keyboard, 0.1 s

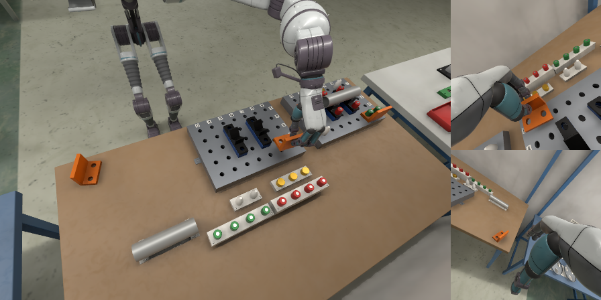R -575 359 439, 0 100 0, 38 0 -92, 119, tips 21 -14 152, 30 130 154, 6 130 155. L 280 525 384, -1 100 0, -37 0 93, 6, tips 22 -45 153, 34 -71 154, 9 -71 154. Base. Camera 674, 7 85 52, 100 -9 0

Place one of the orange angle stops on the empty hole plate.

L> d5 f10 w1 q1 x6
